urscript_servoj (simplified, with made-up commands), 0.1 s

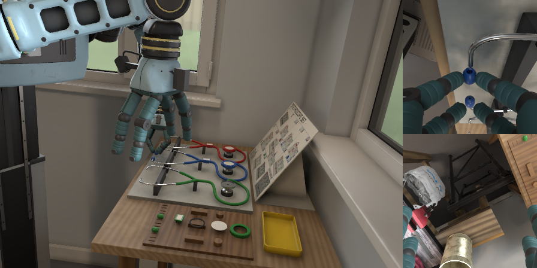R joints 81 17 -67 74 -104 107 144, 535 -68 334, 0 0 -100, 0 100 0, 112, tips 19 -66 131, 19 66 131, -19 66 131, -19 -66 131. L joints 65 119 -134 106 -36 30 -42, 115 448 55, 22 -41 -88, 88 47 0, 10, tips 18 13 131, 19 -14 131, -19 -11 130, -19 12 130. Torso joints 845. Base. Camera 868 -474 522, -49 81 -31, 83 54 9
right: servoj([1.4192, 0.2904, -1.1663, 1.2967, -1.8182, 1.8728, 2.5094])
right: rq_move(0)
right: set_thumb([0.019, -0.066, 0.131])
right: set_index([0.019, 0.066, 0.131])
right: set_middle([-0.019, 0.066, 0.131])
right: set_ring([-0.019, -0.066, 0.131])
left: servoj([1.1349, 2.0745, -2.3441, 1.8571, -0.6228, 0.5312, -0.7278])
left: rq_move(233)
left: set_thumb([0.018, 0.013, 0.131])
left: set_index([0.019, -0.014, 0.131])
left: set_middle([-0.019, -0.011, 0.130])
left: set_ring([-0.019, 0.012, 0.130])
set_torso([0.845])
set_base([0.000, 0.000, 0.0000])

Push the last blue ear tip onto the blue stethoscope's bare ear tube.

left: servoj([1.1394, 2.0731, -2.3471, 1.8482, -0.6197, 0.5364, -0.7318])
left: rq_move(239)
left: set_thumb([0.018, 0.011, 0.131])
left: set_index([0.019, -0.012, 0.130])
left: set_ring([-0.019, 0.011, 0.130])
set_base([0.000, 0.000, -0.0004])
